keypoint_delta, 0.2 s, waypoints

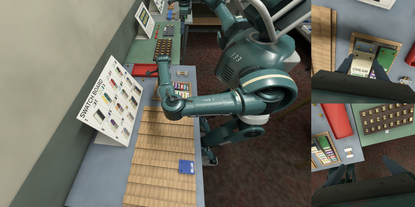R 149 427 950, 0 100 0, 13 0 99, 110. L 14 650 622, 1 100 0, 14 0 99, 57. Base. Camera 1515, -4 79 61, 100 5 0

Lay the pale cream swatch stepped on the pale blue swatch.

R500500500501498499499500500 L493502500498500490501500512 B500500500
